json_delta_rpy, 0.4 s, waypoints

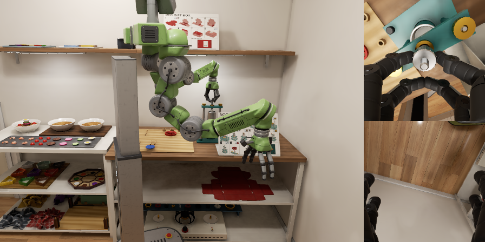R 379 -423 1014, 0 0 -100, 0 100 0, 126, tips 18 -74 147, 18 74 147, -18 74 147, -18 -74 147. L 569 459 1097, -1 0 -100, 63 -77 -1, 22, tips 20 19 145, 18 -20 146, -18 -4 140, -18 5 140. Base. Camera -233 -1229 1522, 31 90 -30, 95 -32 1

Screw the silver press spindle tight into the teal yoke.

{"right": {"position": {"x": -0.5, "y": 0.0, "z": 0.1}}, "left": {"position": {"x": -1.1, "y": 2.3, "z": 0.8}, "rotation": {"roll": 0.0, "pitch": 0.0, "yaw": -7.2}, "grip": 0.06, "thumb": {"thumb_x": 0.1, "thumb_y": -9.7, "thumb_z": -4.5}, "index": {"index_x": 0.0, "index_y": 15.8, "index_z": -7.1}, "middle": {"middle_x": 0.0, "middle_y": 10.0, "middle_z": -5.5}, "ring": {"ring_x": 0.0, "ring_y": -10.0, "ring_z": -5.5}}, "base": {"forward": 0.0, "left": -0.1, "turn_left": 0.0}}
